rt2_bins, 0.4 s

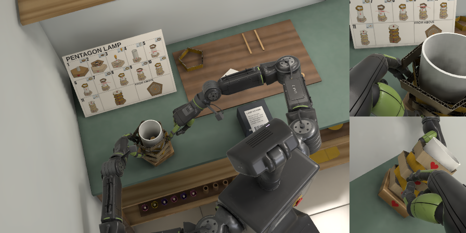R 467 -44 85, 9 28 -96, 27 92 29, 0, tips 33 78 95, 29 109 121, 6 40 65, -10 38 59, -22 38 54. L 536 125 107, -18 -55 -82, -95 31 0, 59, tips 15 -10 125, 24 -85 126, 6 -83 125, -10 -40 66, -22 -39 59. Base. Camera -182 429 1740, 38 -27 -88, -71 -70 -9

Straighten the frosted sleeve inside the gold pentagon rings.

0 128 130 128 128 128 128 255 128 128 128 128 128 128 128 128 128 128 128 128 128 128 128 130 127 129 128 128 126 131 128 125 128 128 132 128 128 132 128 128 128 128 128 128 128 128 128 128
